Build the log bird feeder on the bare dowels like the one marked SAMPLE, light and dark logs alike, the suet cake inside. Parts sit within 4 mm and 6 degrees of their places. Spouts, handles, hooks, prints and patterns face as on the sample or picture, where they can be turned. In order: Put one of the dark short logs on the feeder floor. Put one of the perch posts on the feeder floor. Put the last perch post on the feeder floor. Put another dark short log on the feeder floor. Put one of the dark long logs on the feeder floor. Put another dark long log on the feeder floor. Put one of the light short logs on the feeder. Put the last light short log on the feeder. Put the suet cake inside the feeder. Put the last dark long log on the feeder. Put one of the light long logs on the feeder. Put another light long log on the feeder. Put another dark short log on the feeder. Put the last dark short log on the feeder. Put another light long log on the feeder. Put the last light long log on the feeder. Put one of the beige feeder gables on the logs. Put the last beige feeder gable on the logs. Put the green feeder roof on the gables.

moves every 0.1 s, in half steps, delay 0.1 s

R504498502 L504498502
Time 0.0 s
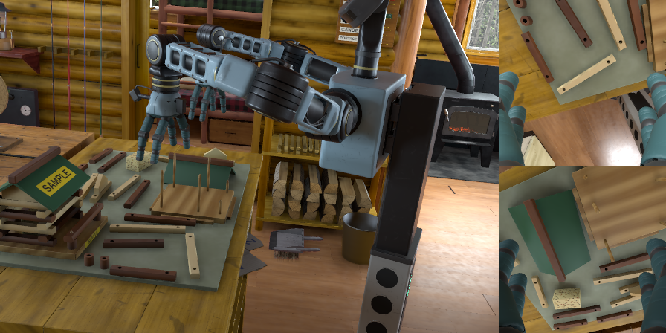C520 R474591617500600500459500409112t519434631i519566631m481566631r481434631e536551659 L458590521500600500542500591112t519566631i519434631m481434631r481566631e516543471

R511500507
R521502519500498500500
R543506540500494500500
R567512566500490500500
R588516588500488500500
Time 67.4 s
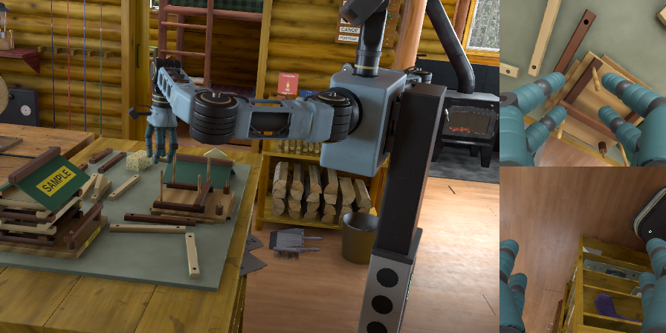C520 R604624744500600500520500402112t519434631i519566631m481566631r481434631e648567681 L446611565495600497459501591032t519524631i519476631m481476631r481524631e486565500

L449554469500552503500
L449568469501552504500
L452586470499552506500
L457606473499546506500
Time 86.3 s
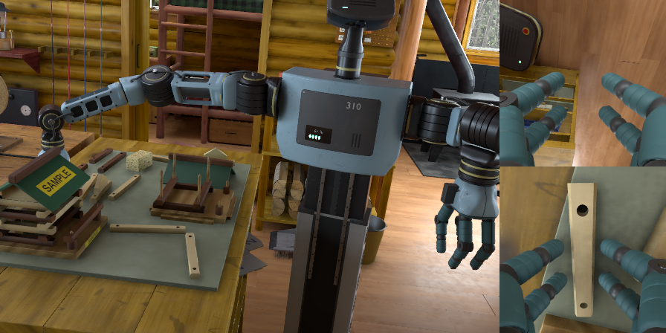C520 R371651581500600500596500527032t519476631i519524631m481524631r481476631e441571601 L595599437500600500504500400032t519524631i519476631m481476631r481524631e653562485

hold
hold
hold
Ri500501500
Rt500505501i500494500m500494500r500506500
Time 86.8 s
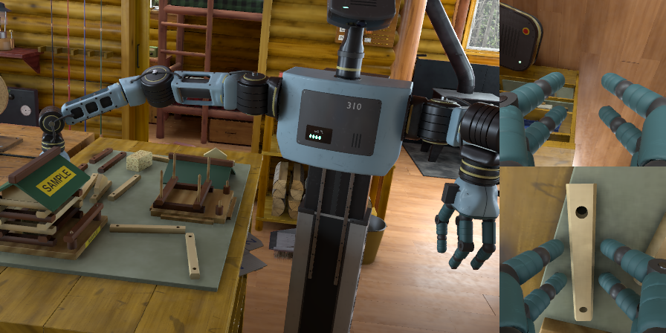C520 R371651581500600500596500527032t519476631i519524631m481524631r481476631e441571600 L595599437500600500504500400032t519524631i519476631m481476631r481524631e653562485

Rt500511501i500489500m500489500r500511500
R503502500t500502500i500495499m500495499r500505499
Rt500508497i500486496m500485495r500513496
Rt500513494i500479491m500479491r500521491
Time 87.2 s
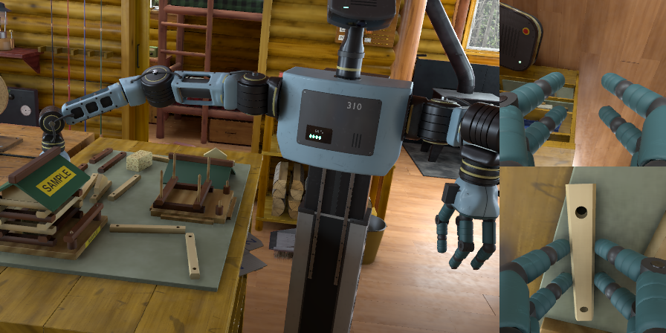C520 R371651581500600500596500527020t519482631i519517631m481518631r481483631e441571600 L595599438500600500504500400032t519524631i519476631m481476631r481524631e653562485

Rt500516493i500476489m500475489r500524489
R501500502t500514494m500477490
R501490502
R501476502
R501446502
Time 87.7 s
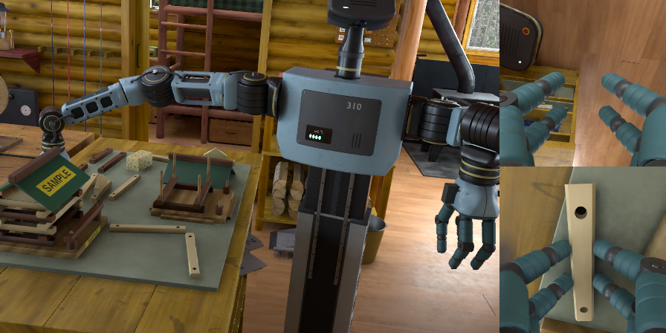C520 R371651581500600500596500527016t519484630i519516630m481516630r481484630e441571601 L595599437500600500504500400032t519524631i519476631m481476631r481524631e653562485

R503414500
R504382502
R504360502
R503348503
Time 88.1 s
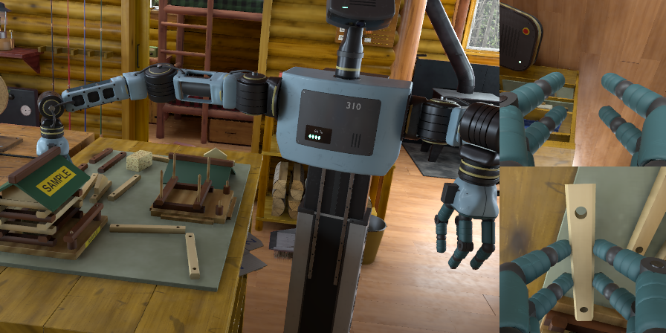C520 R371632581499600500596501527016t519484630i519516630m481516630r481484630e443568606 L595599438500600500504500400032t519524631i519476631m481476631r481524631e653562485

R504344502e499492506
R512344495502496499500e496492495
R523348484502490499500e497492490
R545364463502478499500e499492496
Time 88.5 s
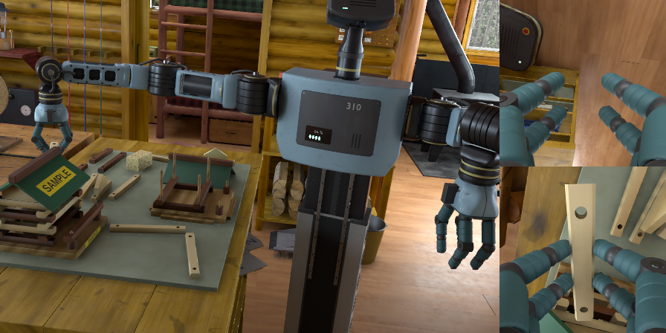C520 R373608579500600500595500530016t519484630i519516630m481516630r481484630e443567607 L595599437500600500504500400032t519524631i519476631m481476631r481524631e653562485

R565382441500468500500e500496503
R584410423500458500500e502500506
R595432411500452500500
R602454403502448499500
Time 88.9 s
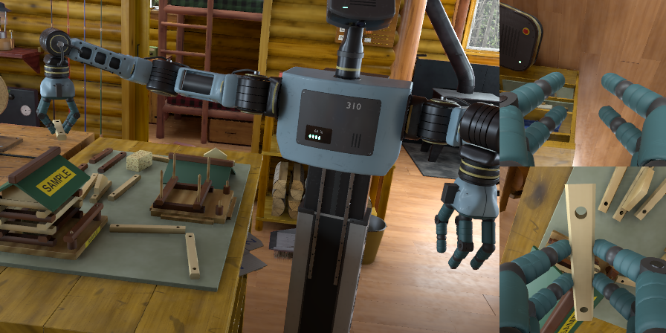C520 R384595567499600500587501550016t519484630i519516630m481516630r481484630e444566609 L595599438500600500504500400032t519524631i519476631m481476631r481524631e653562485

R605470401500446497500
R606484400500444497500
R606492400499444498500
R606500400499444498500
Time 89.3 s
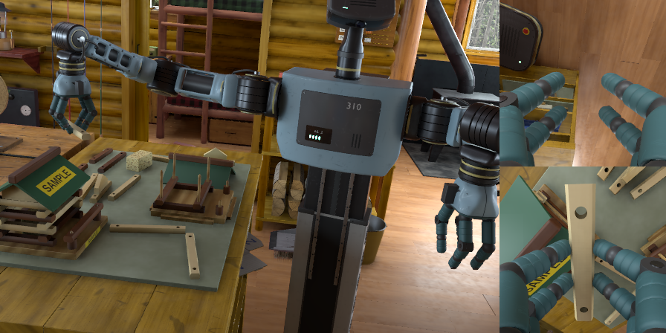C520 R398592553499600500571501570016t519484630i519516630m481516630r481484630e444566608 L595599437500600500504500400032t519524631i519476631m481476631r481524631e653562485

R606506400500446497500
R608512398500446497500
R607518397500446497500
R607522397499444498500
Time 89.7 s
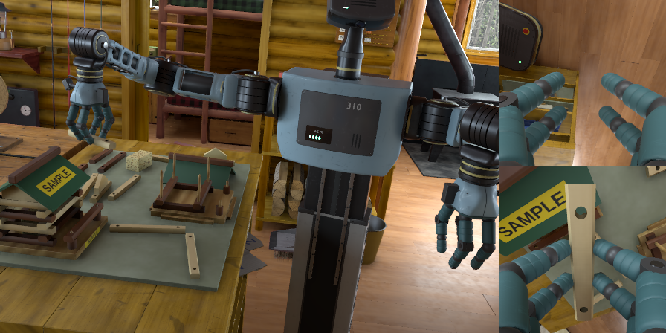C520 R416594535499600501545500589016t519484630i519516630m481516630r481484630e442565603 L595599437500600500504500400032t519524631i519476631m481476631r481524631e653562485

R606526400499444498500t500513496r500524489
R606530400497444497500
R606534400499444498500e489494426
R606538400499446498500e492492421
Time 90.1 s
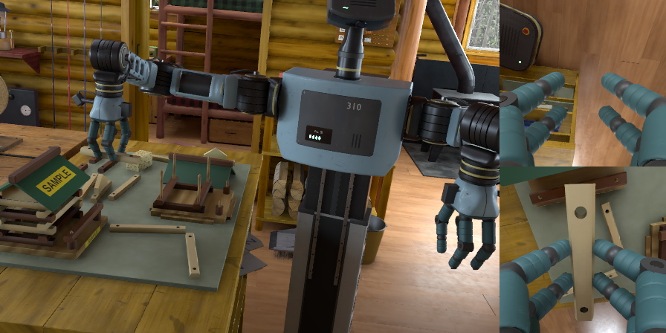C520 R429598521499600500520500598016t519484630i519516630m481516630r481484631e440565594 L595599437500600500504500400032t519524631i519476631m481476631r481524631e653562485

R606542400499446498500e494492414
R603548402499446498500
R597554410499450498500
R576554432499462498500
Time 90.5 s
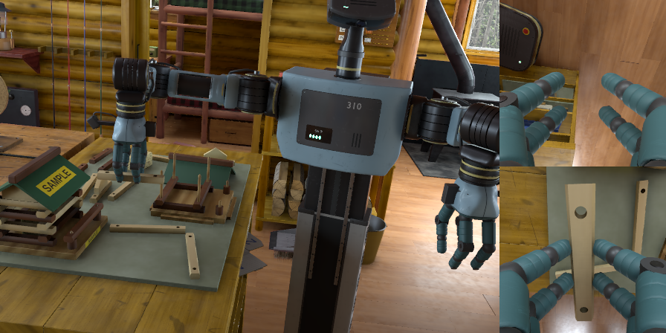C520 R445605505499600500492500600016t519484630i519516630m481516630r481484631e439564581 L595599437500600500504500400032t519524631i519476631m481476631r481524631e653562485

R551550455499474498500
R528534477
hold
hold
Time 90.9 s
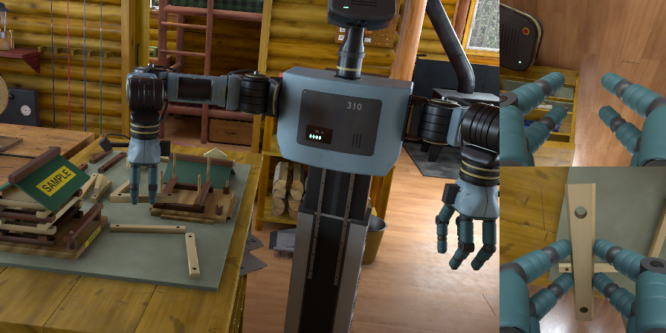C520 R451611499500600500481500598016t519484630i519516630m481516630r481484631e439565575 L596599437500600500504500400032t519524631i519476631m481476631r481524631e654562485

R503502503
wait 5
R500500503
hold
hold
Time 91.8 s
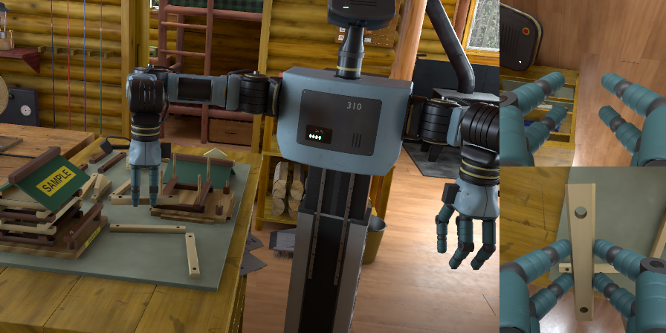C520 R451612500500600500481500598016t519484630i519516630m481516630r481484631e439565575 L596599437500600500504500400032t519524631i519476631m481476631r481524631e654562485

B497500499
B490499496
B478498490
B466498484
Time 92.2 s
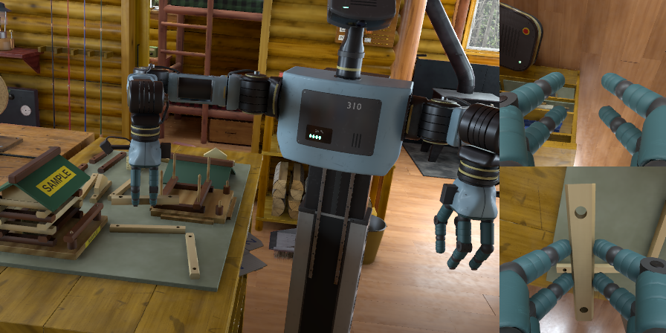C520 R451612504500600500482500598016t519484630i519516630m481516630r481484631e440565582 L595599440500600500503500400032t519524631i519476631m481476631r481524631e654562488

B456498478
B448498474
B441497471
B436497469
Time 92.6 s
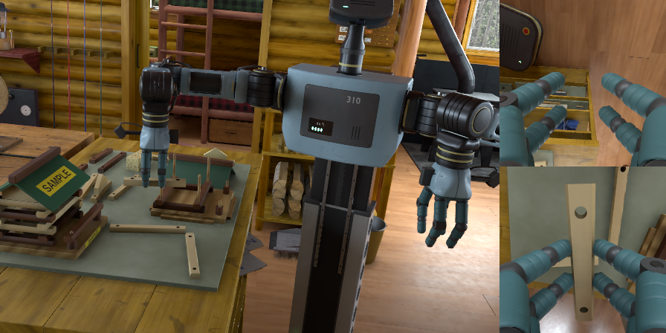C520 R452612535500600500489500599016t519484630i519516630m481516630r481484631e447565612 L591598461500600500496500400032t519524631i519476631m481476631r481524631e653562503

B433497468
B433497467
B435497468
B439497470
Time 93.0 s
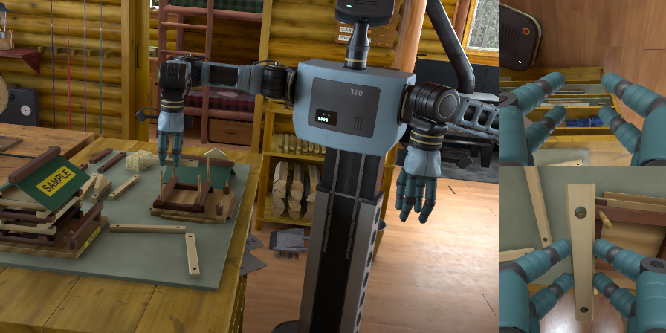C520 R456612574500600499499501600016t519484630i519516630m481516630r481484631e459565650 L587598486500600500486500401032t519524631i519476631m481476631r481524631e653562522

B445497473
B453498477
B462498481
B473498486
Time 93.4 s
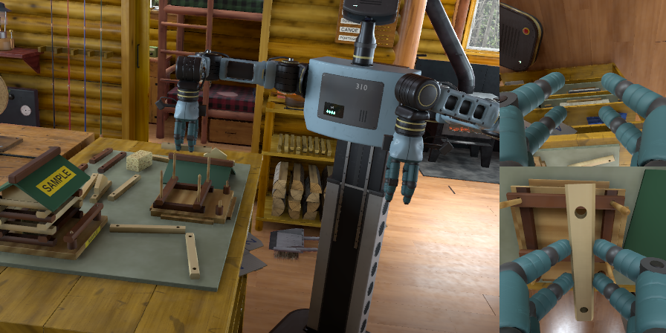C520 R462612602500600499506501600016t519484630i519516630m481516630r481484631e470566677 L587598505500600500479500402032t519524631i519476631m481476631r481524631e654562536

B484499492
R500500497
hold
hold
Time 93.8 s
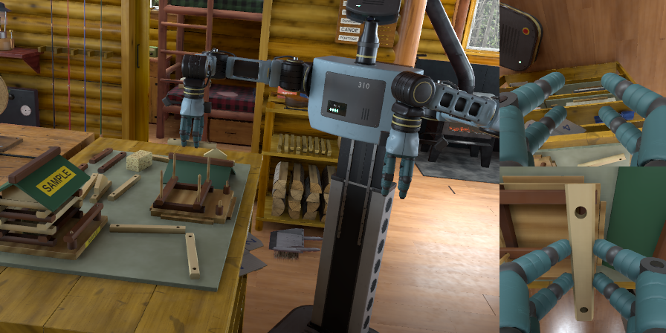C520 R464612607500600500508500600016t519484630i519516630m481516630r481484631e473565683 L587599509500600500478500403032t519524631i519476631m481476631r481524631e655562539

hold
hold
hold
hold
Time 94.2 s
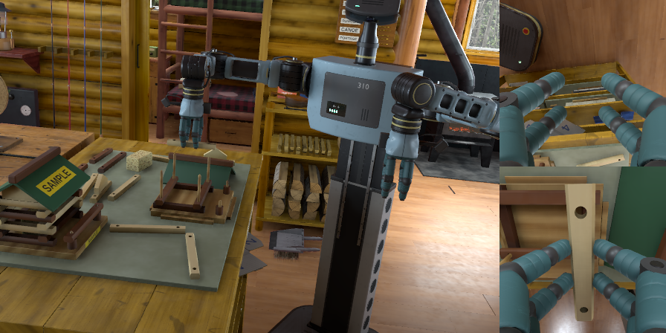C520 R464612607500600500508500600016t519484630i519516630m481516630r481484631e473565683 L587599509500600500478500403032t519524631i519476631m481476631r481524631e655562539

hold
hold
hold
hold
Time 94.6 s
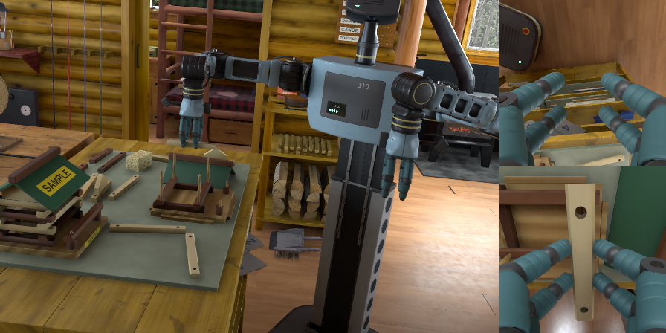C520 R464612607500600500508500600016t519484630i519516630m481516630r481484631e473565683 L587599508500600500478500403032t519524631i519476631m481476631r481524631e655562539

hold
R502508509500502500500
R503518513500504500500
R503528513
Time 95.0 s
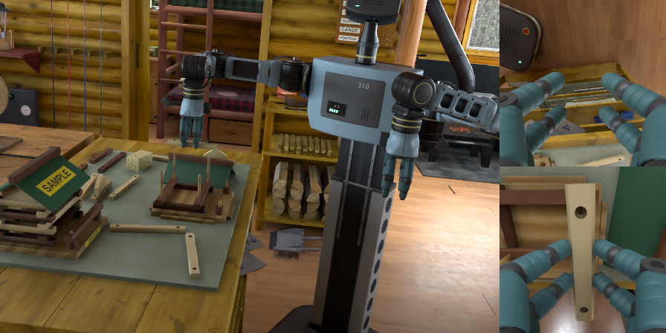C520 R464613608500600500509500600016t519484630i519516630m481516630r481484631e473566684 L587599508500600500478500403032t519524631i519476631m481476631r481524631e655562539

R503528513
R502522509500502500500
hold
hold
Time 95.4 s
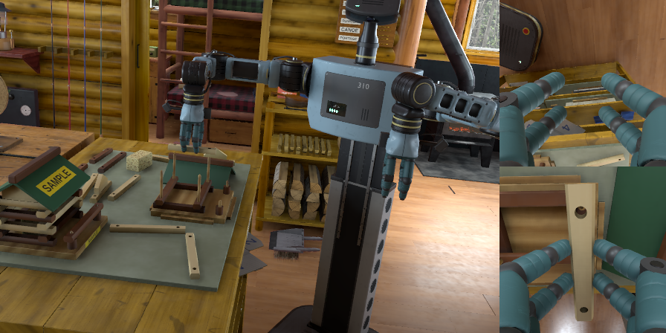C520 R464617609500600500510500600016t519484630i519516630m481516630r481484631e473567685 L587599508500600500478500403032t519524631i519476631m481476631r481524631e655562539

hold
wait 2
R501502502
R500506500
R500510500
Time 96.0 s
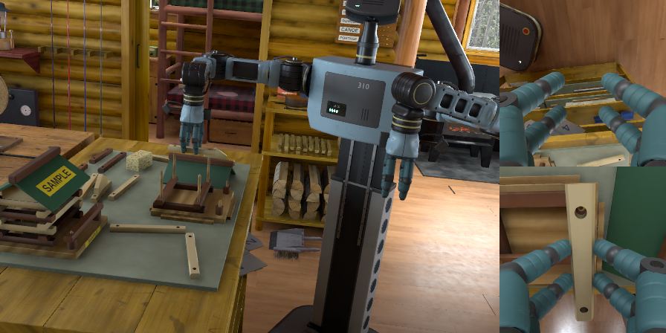C520 R464617609500600500510500600016t519484630i519516630m481516630r481484631e473567685 L587599508500600500478500403032t519524631i519476631m481476631r481524631e655562539

R500512500
R501514502
R501514502
R503512503
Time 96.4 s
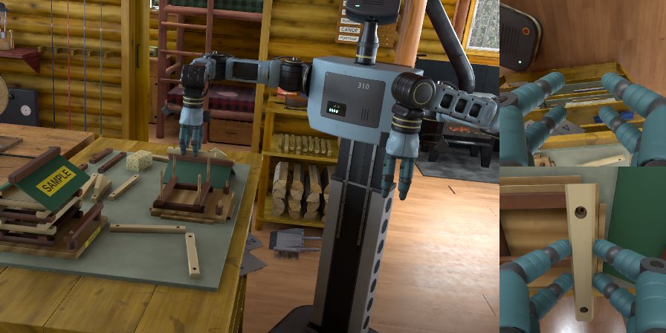C520 R464620609500600500510500600016t519484630i519516630m481516630r481484631e473567685 L587599508500600500478500403032t519524631i519476631m481476631r481524631e655562539

Rt500512496i500477489r500524488
hold
hold
hold
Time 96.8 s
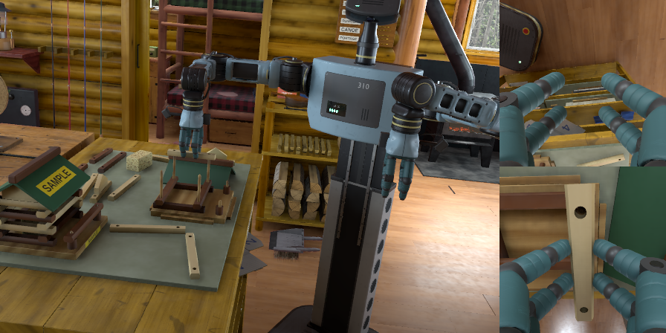C520 R464621609500600500510500600016t519483631i519515630m481516630r481484630e473568685 L587599508500600500478500403032t519524631i519476631m481476631r481524631e655562539

R501514502
R501532502
R501556502
R501574502500500500500
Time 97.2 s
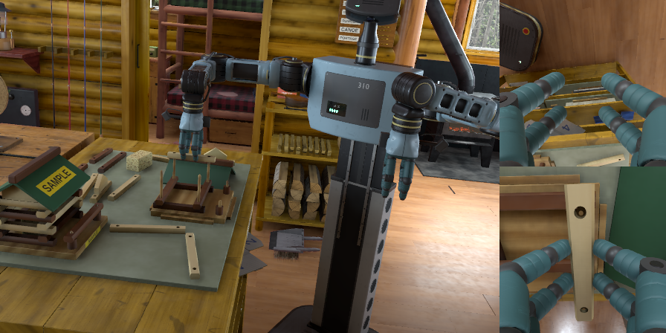C520 R464625609500600500510500600016t519483631i519515630m481516630r481484630e473569685 L587599508500600500478500403032t519524631i519476631m481476631r481524631e655562539

R501580502
R501576502
R501558502
R503540500
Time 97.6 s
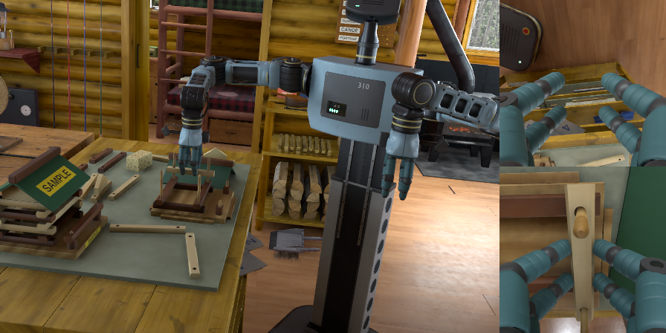C520 R464637609500600500510500600016t519483631i519515630m481516630r481484630e473571684 L587599508500600500478500403032t519524631i519476631m481476631r481524631e655562539

hold
hold
R501502502
hold
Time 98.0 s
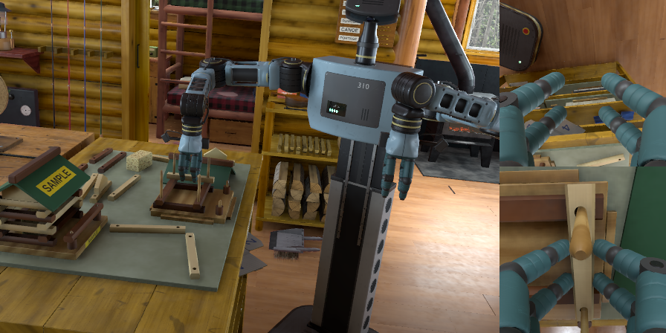C520 R464639609500600500510500600016t519483631i519516630m481516630r481484630e473572684 L587599508500600500478500403032t519524631i519476631m481476631r481524631e655562539

hold
R501498502t500506498i500488495m500489496r500513495
R501494502t501500500i500499500m500499500r500499500
R501482502t500498500i500502500m500502500r500498500
R503464503t500496500i500504500m500504500r500496500
R501430507t500494500i500506500m500506500r500494500
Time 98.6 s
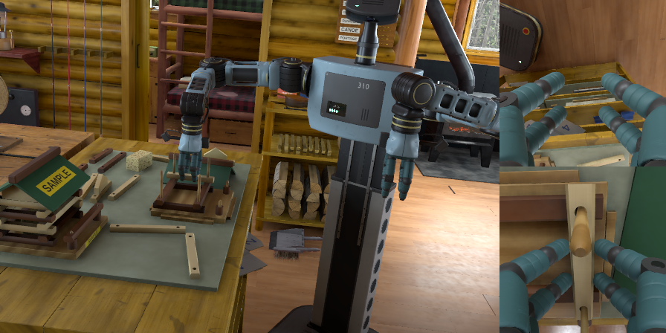C520 R464637609500600500510500600021t519481631i519518631m481518631r481482631e473572684 L587599508500600500478500403032t519524631i519476631m481476631r481524631e655562539

R497400518500502500500t500495500i500506500
R486386540502504499500
R476386566500506497500m500502500
R467408595501508494500
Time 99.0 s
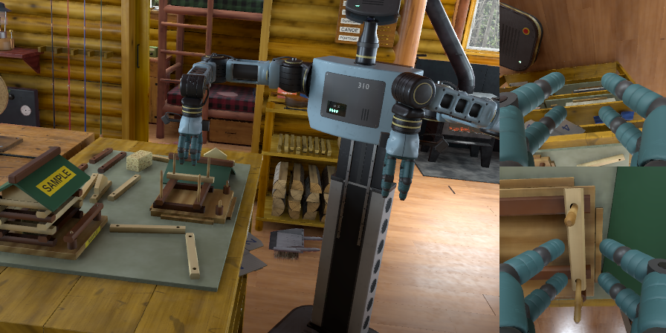C520 R462622613500600500511500599031t519476631i519523631m481523631r481476631e474568689 L587599508500600500478500403032t519524631i519476631m481476631r481524631e655562539

R459436617501510494500
R454468633501512494500
R451492639501512494500
R451514642501512494500
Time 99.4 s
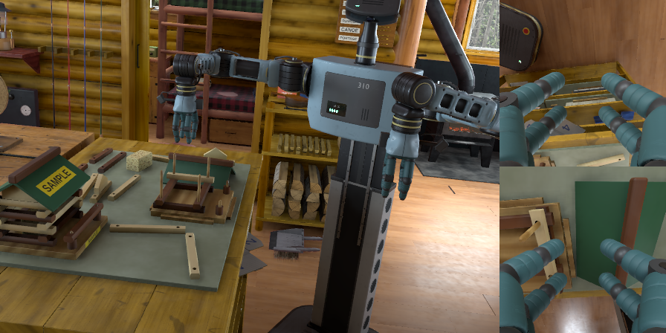C520 R455614632503600499517500599032t519476631i519524631m481524631r481476631e480566704 L587599509500600500478500403032t519524631i519476631m481476631r481524631e655562539

R451528639501512494500e553502583
R452542637499512496500e552504573
R453552635500512497500e550504565
R456562629500512497500e544502554
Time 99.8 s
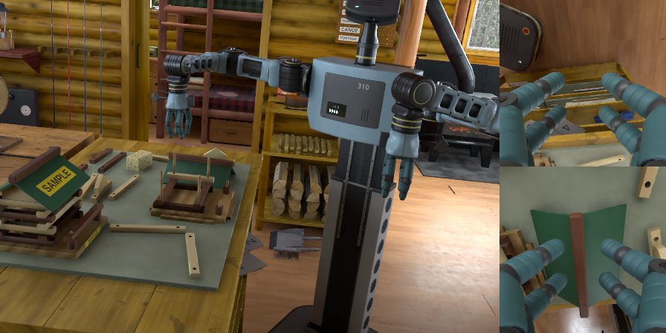C520 R447620653506600498524501597032t519476631i519524631m481524631r481476631e489567717 L587599508500600500478500403032t519524631i519476631m481476631r481524631e655562539

R457570624500512497500e539500541
R461582613500510497500e530498530
R466586598500508497500e518500519
R477578570500506500500e508502509
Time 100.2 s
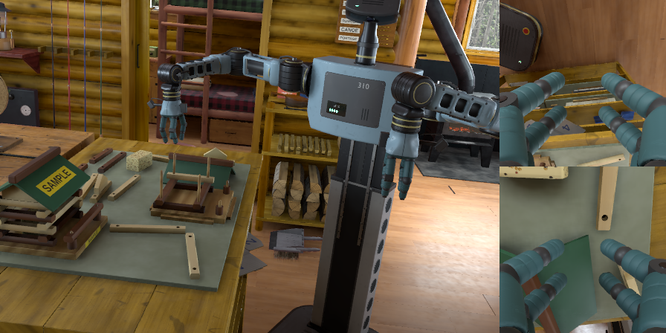C520 R441632672508600497529500596032t519476631i519524631m481524631r481476631e494567723 L587599509500600500478500403032t519524631i519476631m481476631r481524631e655562539

R487562544500504500500
R497540521
hold
hold
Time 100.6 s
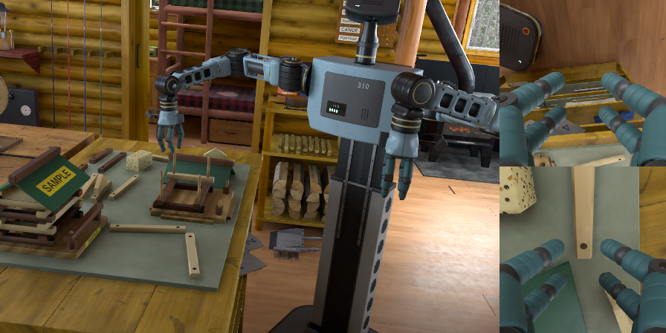C520 R439640677509600497531500595032t519476631i519524631m481524631r481476631e494567723 L587599509500600500478500403032t519524631i519476631m481476631r481524631e655562539

hold
hold
R501510502
R500524500501500502500
R500542500
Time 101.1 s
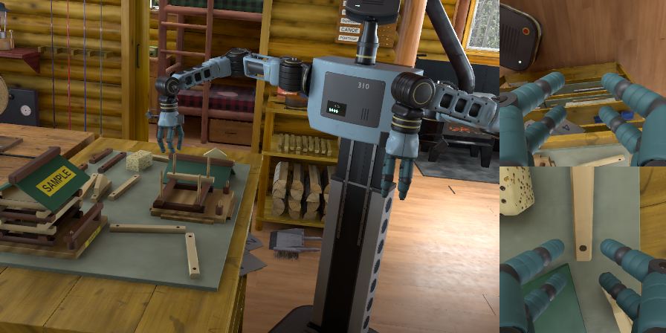C520 R439641677509600497531500595032t519476631i519524631m481524631r481476631e494567723 L587599509500600500478500403032t519524631i519476631m481476631r481524631e655562539

R501554502
R501550502
R501538502
R503522500
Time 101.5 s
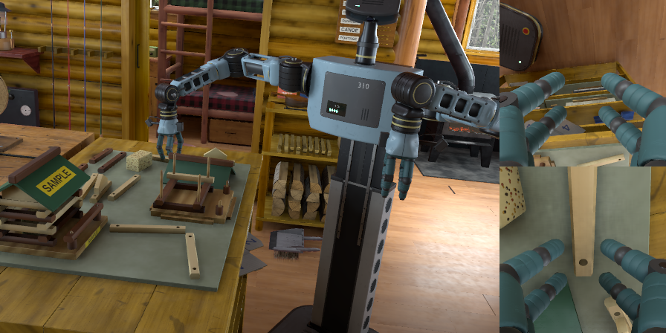C520 R439650677508600498531500595032t519476631i519524631m481524631r481476631e492567721 L587599509500600500478500403032t519524631i519476631m481476631r481524631e655562539

hold
R503502500
hold
hold
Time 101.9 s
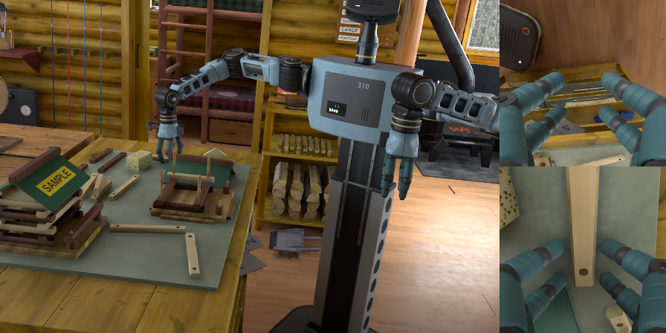C520 R439651677508600498531500595031t519476631i519524631m481524631r481476631e492567720 L587599509500600500478500403032t519524631i519476631m481476631r481524631e655562539

R503502500t500505500i500495500m500494500r500506500
Rt500503500i500497500m500496499r500504499
Rt500508498i500487497m500487496r500513496
Rt500515495i500479492m500479492r500521492
R503502503t500516494i500477490m500478491r500522491
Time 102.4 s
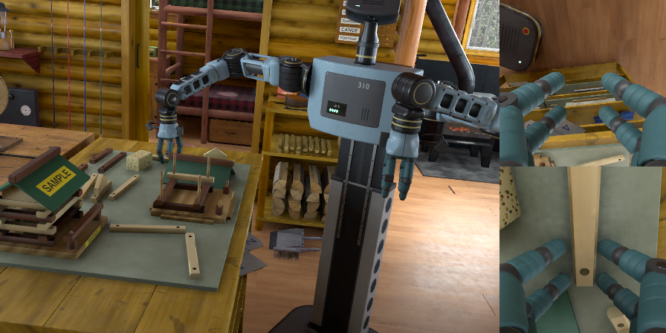C520 R439651677508600497531500595020t519481630i519517630m481516629r481484629e492567720 L587599508500600500478500403032t519524631i519476631m481476631r481524631e655562539

Ri500482492
R501490502t500512496
R501476502
R503448495
